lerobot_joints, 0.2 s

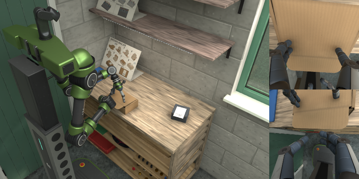R joints -12 -28 125 58 -67 78, 377 -39 978, 47 32 -82, 13 -95 -30, 29, tips 0 -24 145, 12 22 146, -12 23 147. L joints -22 14 91 37 -91 114, 513 -22 958, 0 1 -100, -6 -100 -1, 120, tips 0 69 146, 12 -68 147, -12 -68 147. Torso joints 741. Camera -544 -1165 2274, 58 53 -62, 67 -74 0
{"right_j1.pos": -12.1, "right_j2.pos": -27.5, "right_j3.pos": 125.0, "right_j4.pos": 57.7, "right_j5.pos": -67.1, "right_j6.pos": 78.3, "right_grip.pos": 23, "right_thumb_x.pos": 0.0, "right_thumb_y.pos": -24.0, "right_thumb_z.pos": 145.5, "right_index_x.pos": 11.5, "right_index_y.pos": 22.2, "right_index_z.pos": 146.4, "right_middle_x.pos": -11.5, "right_middle_y.pos": 22.5, "right_middle_z.pos": 146.6, "left_j1.pos": -21.8, "left_j2.pos": 14.4, "left_j3.pos": 90.8, "left_j4.pos": 37.1, "left_j5.pos": -90.6, "left_j6.pos": 113.9, "left_grip.pos": 95, "left_thumb_x.pos": 0.0, "left_thumb_y.pos": 69.1, "left_thumb_z.pos": 145.6, "left_index_x.pos": 11.5, "left_index_y.pos": -68.0, "left_index_z.pos": 146.6, "left_middle_x.pos": -11.5, "left_middle_y.pos": -67.9, "left_middle_z.pos": 147.0, "t1.pos": 741.4}

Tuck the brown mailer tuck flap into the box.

{"right_j1.pos": -11.1, "right_j2.pos": -24.9, "right_j3.pos": 122.2, "right_j4.pos": 58.2, "right_j5.pos": -67.6, "right_j6.pos": 76.9, "right_grip.pos": 23, "right_thumb_x.pos": 0.0, "right_thumb_y.pos": -23.2, "right_thumb_z.pos": 145.3, "right_index_x.pos": 11.5, "right_index_y.pos": 22.6, "right_index_z.pos": 146.5, "right_middle_x.pos": -11.5, "right_middle_y.pos": 22.8, "right_middle_z.pos": 146.7, "left_j1.pos": -21.8, "left_j2.pos": 14.4, "left_j3.pos": 90.7, "left_j4.pos": 37.1, "left_j5.pos": -90.6, "left_j6.pos": 113.8, "left_grip.pos": 94, "left_thumb_x.pos": 0.0, "left_thumb_y.pos": 68.0, "left_thumb_z.pos": 145.3, "left_index_x.pos": 11.5, "left_index_y.pos": -67.6, "left_index_z.pos": 146.6, "left_middle_x.pos": -11.5, "left_middle_y.pos": -67.2, "left_middle_z.pos": 147.3, "t1.pos": 741.3}
